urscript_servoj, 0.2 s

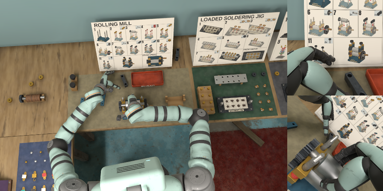R joints 71 29 -63 109 71 -117 123, 484 1 97, 1 2 -100, 100 1 1, 32, tips 14 17 105, 19 61 106, 4 62 105. L joints 48 33 -37 87 45 -54 97, 639 79 71, 21 -68 -70, -96 -30 1, 81, tips 13 11 103, 17 -88 105, 4 -90 106. Torso joints 228. Base. Camera 99 -22 1364, 32 -3 -95, -8 -100 1
servoj([1.2326, 0.5126, -1.1068, 1.9088, 1.2459, -2.0475, 2.1455]) # right
rq_move(154) # right
set_thumb([0.014, 0.017, 0.105]) # right
set_index([0.019, 0.061, 0.106]) # right
set_middle([0.004, 0.062, 0.105]) # right
servoj([0.8418, 0.5827, -0.6495, 1.5158, 0.7846, -0.9343, 1.6864]) # left
rq_move(0) # left
set_thumb([0.013, 0.011, 0.103]) # left
set_index([0.017, -0.088, 0.105]) # left
set_middle([0.004, -0.090, 0.106]) # left
set_torso([0.228])
set_base([0.000, 0.000, 0.0000])

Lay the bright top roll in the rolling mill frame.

servoj([1.2327, 0.5106, -1.1072, 1.9087, 1.2461, -2.0491, 2.1476]) # right
rq_move(197) # right
set_thumb([0.014, 0.019, 0.105]) # right
set_index([0.019, 0.060, 0.106]) # right
set_middle([0.004, 0.061, 0.105]) # right
set_thumb([0.013, 0.011, 0.104]) # left
set_index([0.017, -0.089, 0.104]) # left
set_base([0.000, 0.000, -0.0004])
